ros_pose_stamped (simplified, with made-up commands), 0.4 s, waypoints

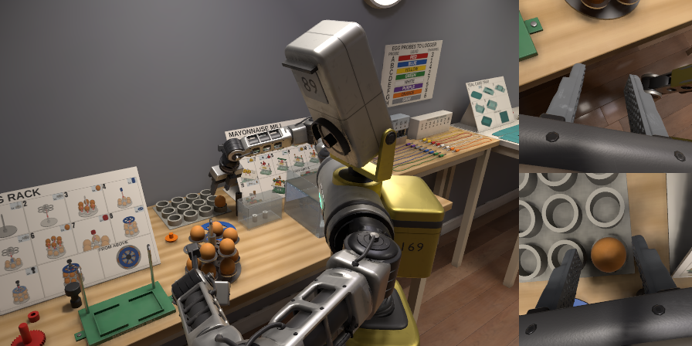R 425 -515 969, 31 -35 -88, -74 -67 0, 51. L 358 66 988, 2 -72 -69, -100 -3 0, 40. Base. Camera 197 770 1617, 6 -91 -41, -100 -7 0
right_pose: {position: {x: 0.4251, y: -0.5151, z: 0.9688}, orientation: {x: 0.887, y: -0.394, z: 0.221, w: 0.098}}
right_gripper: {position: 0.0511}
left_pose: {position: {x: 0.3576, y: 0.0655, z: 0.9879}, orientation: {x: 0.661, y: -0.639, z: 0.282, w: 0.275}}
left_gripper: {position: 0.0404}
base: {forward: 0.0000, left: 0.0000, turn_left: 0.000}

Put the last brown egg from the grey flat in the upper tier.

right_pose: {position: {x: 0.4247, y: -0.5147, z: 0.9236}, orientation: {x: 0.887, y: -0.393, z: 0.220, w: 0.098}}
left_pose: {position: {x: 0.3577, y: 0.0654, z: 0.9878}, orientation: {x: 0.661, y: -0.639, z: 0.282, w: 0.275}}
